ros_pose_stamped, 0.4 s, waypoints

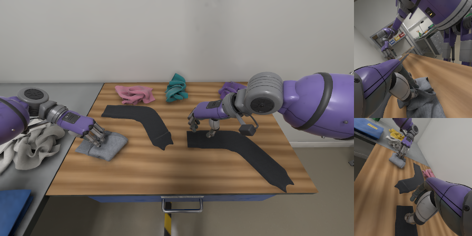R 436 -83 914, 1 1 -100, 49 87 1, 35, tips 15 22 125, 21 71 125, 4 71 125, -13 72 121. L 428 289 851, -8 -30 -95, 23 92 -31, 0, tips 14 -37 124, 22 -51 126, 5 -52 126, -12 -47 122. Base. Head 0 50. Camera 166 0 1303, 64 0 -77, 0 -100 0
right_pose: {position: {x: 0.4360, y: -0.0830, z: 0.9141}, orientation: {x: 0.254, y: 0.967, z: 0.004, w: 0.002}}
right_gripper: {position: 0.0346}
right_thumb: {thumb_x: 0.0154, thumb_y: 0.0217, thumb_z: 0.1248}
right_index: {index_x: 0.0208, index_y: 0.0711, index_z: 0.1251}
right_middle: {middle_x: 0.0040, middle_y: 0.0714, middle_z: 0.1252}
right_ring: {ring_x: -0.0126, ring_y: 0.0715, ring_z: 0.1215}
left_pose: {position: {x: 0.4283, y: 0.2893, z: 0.8511}, orientation: {x: -0.121, y: -0.980, z: 0.157, w: 0.020}}
left_gripper: {position: 0.0000}
left_thumb: {thumb_x: 0.0143, thumb_y: -0.0369, thumb_z: 0.1239}
left_index: {index_x: 0.0224, index_y: -0.0506, index_z: 0.1257}
left_middle: {middle_x: 0.0054, middle_y: -0.0517, middle_z: 0.1261}
left_ring: {ring_x: -0.0121, ring_y: -0.0472, ring_z: 0.1218}
base: {forward: 0.0000, left: 0.0000, turn_left: 0.000}
head: {pan: -0.001, tilt: 0.871}

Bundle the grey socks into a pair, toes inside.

right_pose: {position: {x: 0.4361, y: -0.0828, z: 0.9137}, orientation: {x: 0.254, y: 0.967, z: 0.004, w: 0.002}}
right_gripper: {position: 0.0348}
right_thumb: {thumb_x: 0.0153, thumb_y: 0.0215, thumb_z: 0.1246}
right_middle: {middle_x: 0.0040, middle_y: 0.0713, middle_z: 0.1251}
right_ring: {ring_x: -0.0126, ring_y: 0.0716, ring_z: 0.1214}
left_pose: {position: {x: 0.4283, y: 0.2942, z: 0.8406}, orientation: {x: -0.104, y: -0.980, z: 0.171, w: 0.019}}
left_thumb: {thumb_x: 0.0185, thumb_y: -0.0647, thumb_z: 0.1116}
left_index: {index_x: 0.0188, index_y: -0.0324, index_z: 0.1170}
left_middle: {middle_x: 0.0044, middle_y: -0.0420, middle_z: 0.1213}
left_ring: {ring_x: -0.0120, ring_y: -0.0469, ring_z: 0.1217}
base: {forward: -0.0003, left: 0.0002, turn_left: 0.000}
head: {pan: -0.002, tilt: 0.868}
